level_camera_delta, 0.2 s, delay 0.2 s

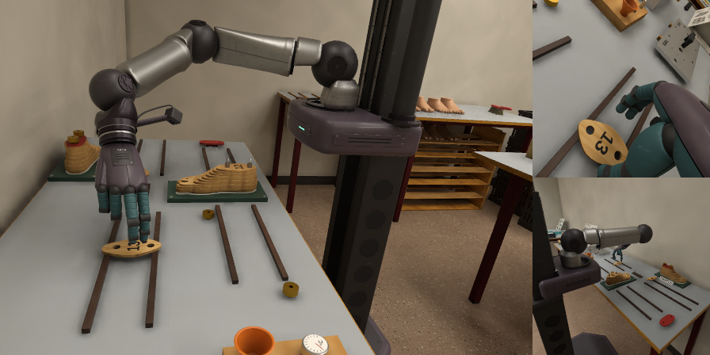R -196 321 561, 0 100 0, 43 0 -90, 67, tips 15 6 124, 24 88 125, 6 88 125, -10 40 66, -21 39 59. Base. Camera 378, 3 35 93, 100 -10 0

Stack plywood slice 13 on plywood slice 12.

R498533500501499501491t500505500i500495500m500495500r500500500l500500500 B500500500
